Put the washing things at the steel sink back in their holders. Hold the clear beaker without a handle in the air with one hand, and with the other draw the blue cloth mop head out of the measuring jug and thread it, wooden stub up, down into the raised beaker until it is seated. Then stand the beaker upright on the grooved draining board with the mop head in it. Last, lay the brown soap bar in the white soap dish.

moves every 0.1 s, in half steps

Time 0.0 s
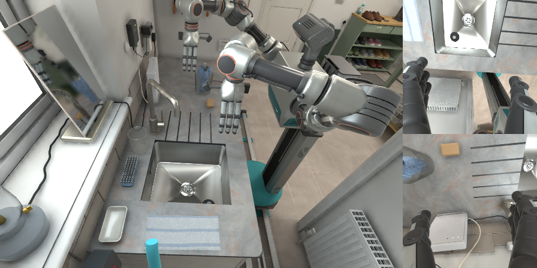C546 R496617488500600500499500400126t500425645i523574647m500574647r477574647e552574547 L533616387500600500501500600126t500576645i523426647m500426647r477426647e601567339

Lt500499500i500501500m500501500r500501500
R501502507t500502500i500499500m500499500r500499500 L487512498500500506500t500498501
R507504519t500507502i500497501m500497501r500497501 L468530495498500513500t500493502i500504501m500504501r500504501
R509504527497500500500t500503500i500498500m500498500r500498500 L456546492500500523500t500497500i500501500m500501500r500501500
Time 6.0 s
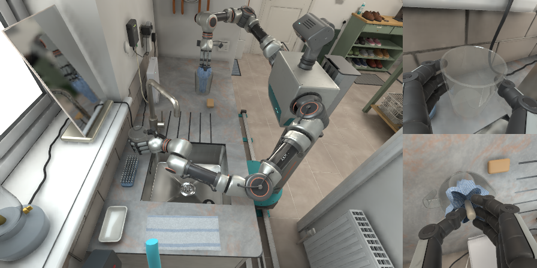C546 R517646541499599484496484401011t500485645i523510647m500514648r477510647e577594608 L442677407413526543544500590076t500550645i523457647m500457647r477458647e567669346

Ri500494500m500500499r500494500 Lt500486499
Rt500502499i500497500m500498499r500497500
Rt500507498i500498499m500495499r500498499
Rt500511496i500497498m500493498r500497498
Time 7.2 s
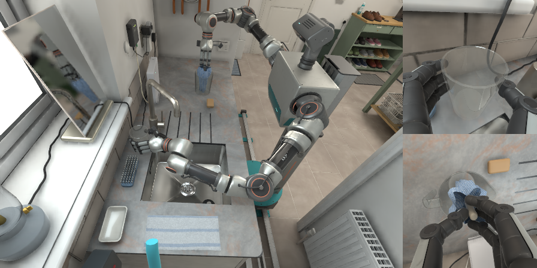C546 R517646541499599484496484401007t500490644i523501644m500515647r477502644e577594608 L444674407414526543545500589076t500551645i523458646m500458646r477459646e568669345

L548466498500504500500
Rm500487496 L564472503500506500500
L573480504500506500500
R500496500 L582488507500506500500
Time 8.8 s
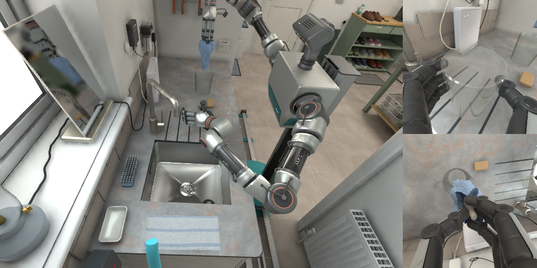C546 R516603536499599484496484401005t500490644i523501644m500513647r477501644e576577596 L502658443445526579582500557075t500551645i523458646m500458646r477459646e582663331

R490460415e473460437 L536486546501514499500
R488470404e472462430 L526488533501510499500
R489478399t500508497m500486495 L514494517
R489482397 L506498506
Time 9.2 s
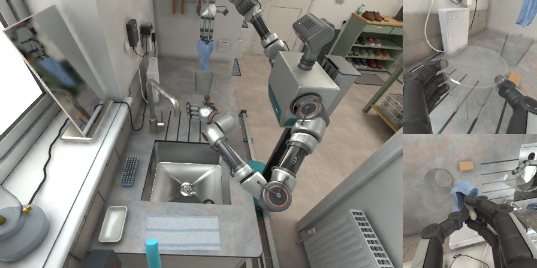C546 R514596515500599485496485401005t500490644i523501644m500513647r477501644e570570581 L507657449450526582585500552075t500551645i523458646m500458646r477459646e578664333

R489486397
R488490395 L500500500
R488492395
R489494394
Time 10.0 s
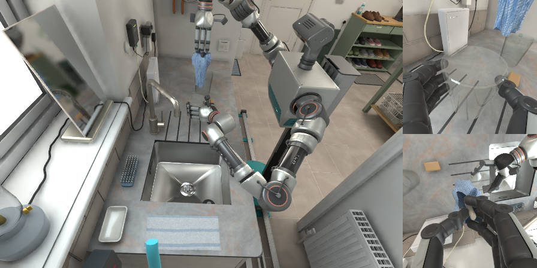C546 R509594469500599485496485401004t500490644i523501644m500512647r477501644e557566541 L507657450450526582585500552075t500551645i523458646m500458646r477459646e578664334

R492500408
R492500419
R493500435
R495502452
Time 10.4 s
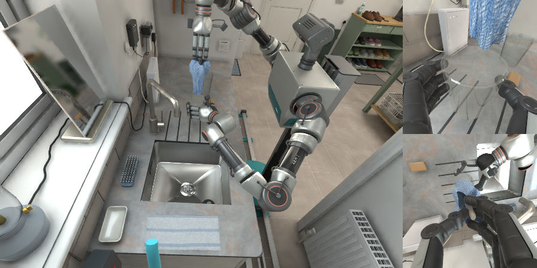C546 R507594452500599485496485401004t500490644i523501644m500512647r477501644e556570521 L507657449450526582585500552075t500551645i523458646m500458646r477459646e578664333

R498500474
R499500493
hold
hold
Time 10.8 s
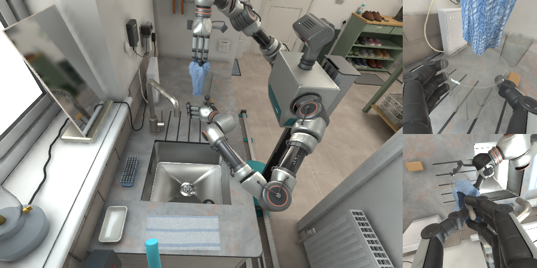C546 R507594450500599485496485401004t500490644i523501644m500512647r477501644e556571517 L507656450450526582585500552075t500551645i523458646m500458646r477459646e578664333

R503524503
R506552503e494496542
R504564504
R501564504
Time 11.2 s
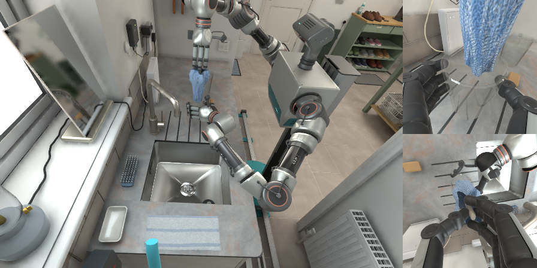C546 R507605451499599485496485401004t500490644i523501644m500512647r477501644e554571524 L507656450450526582585500552075t500551645i523458646m500458646r477459646e578664333

R501562501
R500558500
R500552500
R500550500
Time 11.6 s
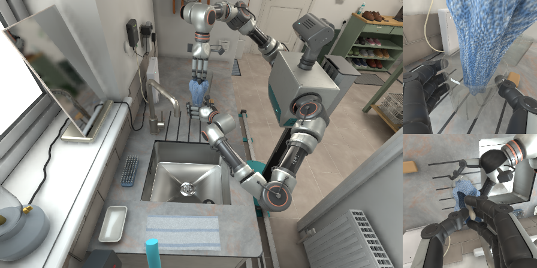C546 R507617451499599485496485401004t500490644i523501644m500512647r477501644e552574529 L507657449450526582585500552075t500551645i523458646m500458646r477459646e578664333

R500544500
R500538500
R500532500
R500526500
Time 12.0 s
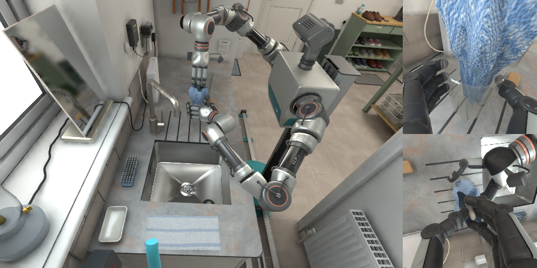C546 R507625451499599485496485401004t500490644i523501644m500512647r477501644e550576531 L507657449450526582585500552075t500551645i523458646m500458646r477459646e578664333

R500514500
hold
hold
Rt500504499m500493498
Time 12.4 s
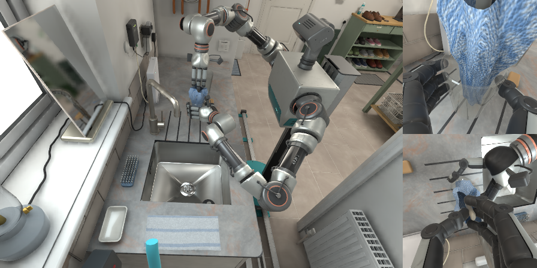C546 R507626451499599484496484401004t500491644i523501644m500512647r477501644e549577532 L507657450450526582585500552075t500551645i523458646m500458646r477459646e578664334

Rt500499500m500499500
Ri500501500m500501500r500501500
Rt500498500i500502500m500502500r500502500
Rt500498500i500503500m500502500r500503500
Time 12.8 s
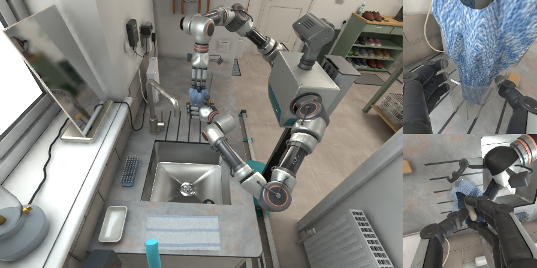C546 R507626451499599484496484401008t500489644i523502644m500515648r477502644e549577532 L507657450450526582585500552075t500551645i523458646m500458646r477459646e578664334

Rt500497500i500504500m500502499r500504500
Rt500490500i500513501m500507499r500513501
Rt500486500i500515502m500510498r500515502
Rt500485500i500514502m500507499r500514502
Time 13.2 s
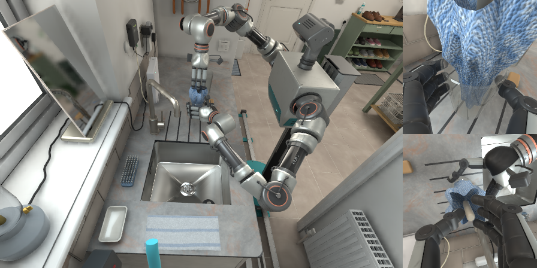C546 R507626451499599485496485401023t500481644i523513645m500521646r477513645e549577532 L507657449450526582585500552075t500551645i523458646m500458646r477459646e578664333

Rt500487501m500501500
Rt500491501
hold
Rm500498500
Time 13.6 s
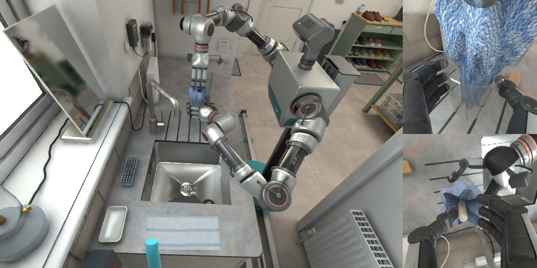C546 R508626451499599485496485401032t500472645i523519646m500521647r477519646e549577532 L507657449450526582585500552075t500551645i523458646m500458646r477459646e578664333

Rt500499500i500501500r500501500
Rt500501500
Rt500502500
Rt500503500
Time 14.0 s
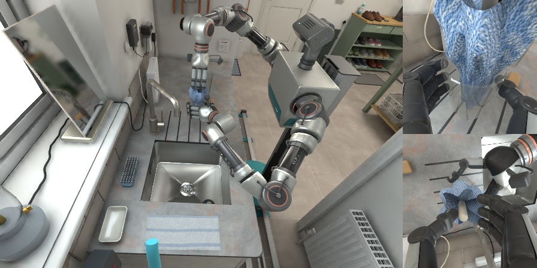C546 R508626451499599485496485401030t500473645i523520646m500520646r477520646e549577532 L507657449450526582585500552075t500551645i523458646m500458646r477459646e578664333

Rt500503500
Rt500504501
hold
Rt500503500
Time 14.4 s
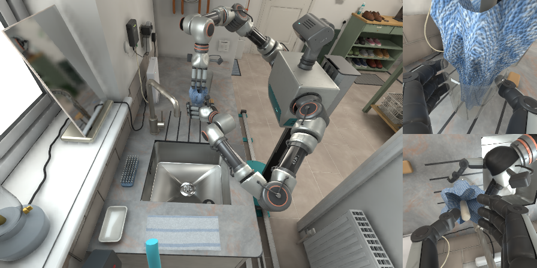C546 R508626451499599485496485401026t500476645i523520646m500520646r477520646e549577532 L507657449450526582585500552075t500551645i523458646m500458646r477459646e578664333

Rt500502500
Rt500502500
hold
hold
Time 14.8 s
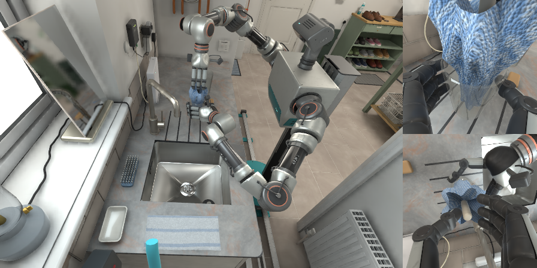C546 R508626451499599485496485401025t500478645i523520646m500520646r477520646e549577532 L507657449450526582585500552075t500551645i523458646m500458646r477459646e578664333

R500484506t500499500i500502500m500501500r500502500 L503524500
R503470511t500496500i500503500m500503500r500503500 L506550500
R505472520t500491500i500509500m500508500r500509500 L513558499
R507484527503500500500t500497500i500502500m500502500r500502500 L518556499
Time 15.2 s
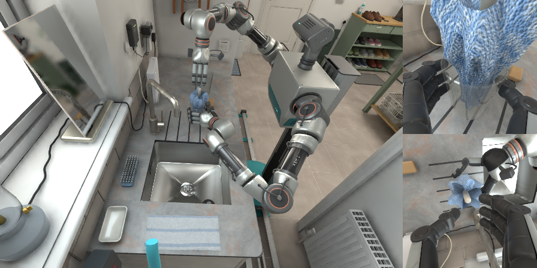C546 R508622454499599485496485401033t500474645i523525646m500524647r477525646e550575534 L509666449450526582585500552075t500551645i523458646m500458646r477459646e582667333

R509498536504500499500t500494500i500506500m500506500r500506500 L514550500
R511510543504500499500t500498500i500502500m500502500r500502500 L508544500
R512524553504500499500t500492499i500508500m500508500r500508500 L504538501
R514534558506500500500t500498500i500502500m500502500r500502500 L503528500
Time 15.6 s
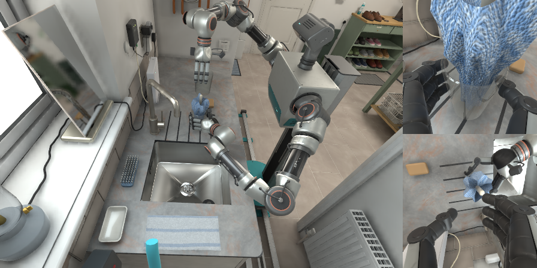C546 R511625464500599488496488401043t500469645i523529646m500529647r477529646e551574542 L511676449450526582585499552075t500551645i523458646m500458646r477459646e586670333

R517544561506500500500t500493500i500506500m500507500r500506500 L501516501
R520550561504500499500t500497500i500502500m500502500r500502500 Lt500488500i500506500m500506500r500505500
R522552560504500499500t500492500i500508500m500508500r500508500 Lt500496500i500502500m500502500r500502500
R524552560504500499500t500498500i500502500m500502500r500502500e512504553 Lt500501500i500499500m500499500r500499500
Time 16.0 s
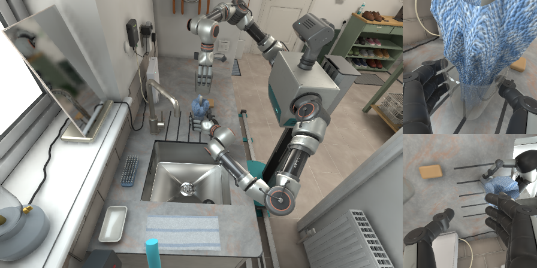C546 R515636477499600491496491400053t500464645i523534646m500534647r477534646e552575555 L511677450450526582585500552077t500552645i523457646m500457646r477458646e586671333

R526552558504500499500t500493500i500507500m500507500r500507500 Lt500501500i500499500m500499500r500499500
R526554556506500500500t500497500i500502500m500502500r500502500
R526556556506500500500t500492500i500508500m500507500r500508500 Lt500501500i500499500m500499500r500499500
R526556556504500499500t500497500i500502500m500502500r500502500 Lt500504500i500496500m500496500r500496500
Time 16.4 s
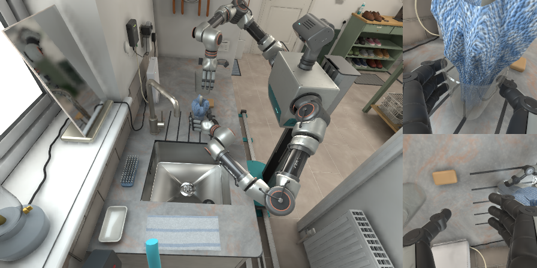C546 R521648490499600494496494400063t500459645i523540647m500539647r477540647e555577567 L511677449450526582585500552080t500553645i523456646m500456646r477457646e586671333

R526556553504500499500t500493500i500507500m500507500r500507500 Lt500509500i500488500m500488500r500487500
R526556550504500499500t500497500i500502500m500503500r500502500 Lt500509500
R523552547504500499500t500492500i500507500m500508500r500507500 Lt500504500
R522548543504500499500t500497500i500502500m500502500r500502500 Lt500499500
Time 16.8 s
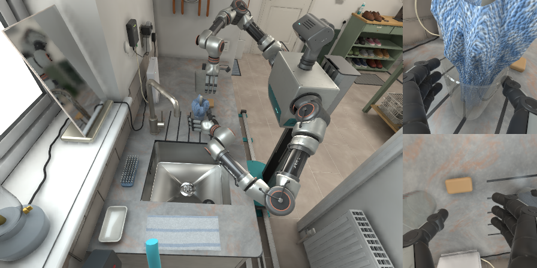C546 R526660501499600497496497400074t500453645i523544647m500545647r477544647e557581576 L511677450450526582585500552098t500561645i523445647m500445647r477445647e586671333

R519546540504500499500t500493500i500507500m500507500r500507500 Lt500497500
R515542536t500497500i500503500m500502500r500503500
R511534528503500500500t500492500i500508500m500508500r500508500
R507528521t500491500i500509500m500509500r500509500
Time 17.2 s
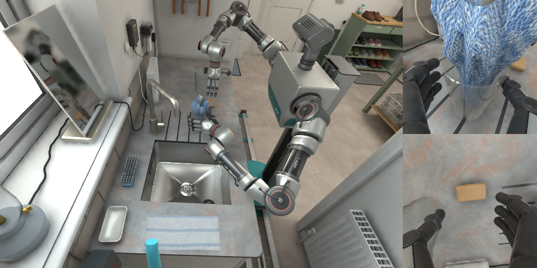C546 R529668508500600499496499400084t500448645i523550647m500550647r477550647e558585582 L511677450450526582585500552095t500558645i523444646m500444646r477444646e586671333

R504516510
hold
R499500501
hold
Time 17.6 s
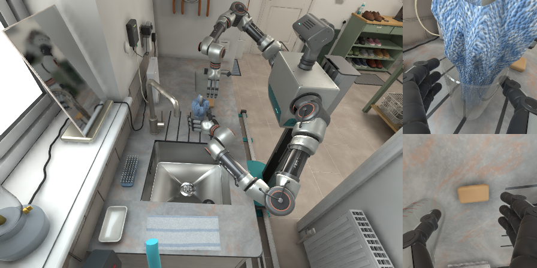C546 R530670509500600499496499400096t500442645i523556647m500556647r477556647e558585583 L511677449450526582585500552095t500558645i523444646m500444646r477444646e586671333

hold
hold
R500522494t500501500i500499500m500499500r500499500 L512494480t500501500i500499500m500499500r500499500
R500546492501498499500 L525486459499500499500t500502500i500497500m500497500r500497500
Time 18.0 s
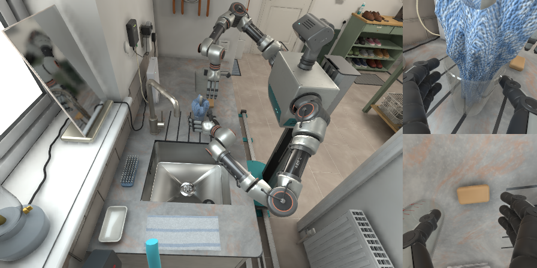C546 R530673508500600500496500400096t500442645i523556647m500556647r477556647e557586582 L513676447450527582585500552096t500558645i523444646m500444647r477444647e587670332

R502556490501496499500t500504500 L535472450496500493500
R499554490t500502500i500498500m500499500r500498500 L535460450495498489500t500502500
R500550494499498501500t500502500i500499500r500499500e483516486 L533444457490496481500t500502500i500498500m500498500r500498500
R500546497t500505500i500497500m500497500r500497500 L532430467488496476500t500502500
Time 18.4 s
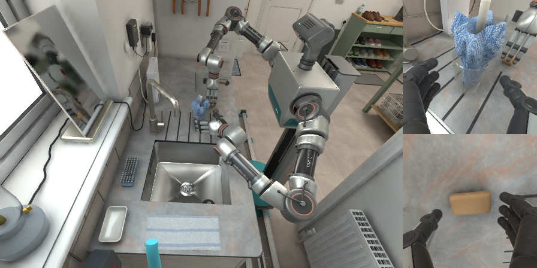C546 R530685506500600500498500400093t500444645i523555647m500556647r477555647e553591578 L520666436451536579584493555101t500560645i523441647m500441647r477441647e595658323

R500536500t500499500i500499500m500501500r500499500 L527420476485496473500
R500528500t500503500i500498500m500498500r500498500 L521418485484496471500e465448501
R500516500t500499500i500498500r500498500 L516410493479496473500e439452514
Rt500505500i500492500m500492500r500492500 L510400502478494474500t500501500e415452532
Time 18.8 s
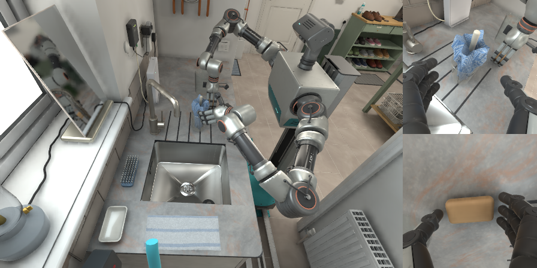C546 R530690506500600500498500400090t500446645i523553647m500554647r477553647e551594577 L525648433457556571579485559102t500561645i523441647m500441647r477441647e588646322

Rt500510500i500488500m500489500r500488500 L507394510476494478500
Ri500488500m500489500r500488500 L505394514476492481500
Rt500508500i500495500m500496500r500495500 L502392520475490485500
Rt500496500i500499500m500501500r500499500 L501390524475490488500
